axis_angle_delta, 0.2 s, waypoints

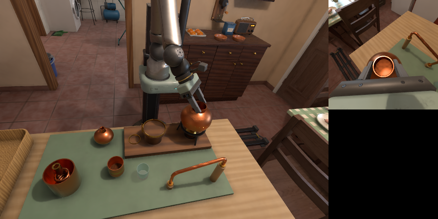R 506 86 1018, 43 51 -74, 77 -64 0, 58. Camera 960 -204 1429, -72 22 -66, 20 97 11

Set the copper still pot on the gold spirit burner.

position: 0.0 -0.1 0.0; rotation: 0.53 -0.74 -0.41 0.1; gripper: 4.5
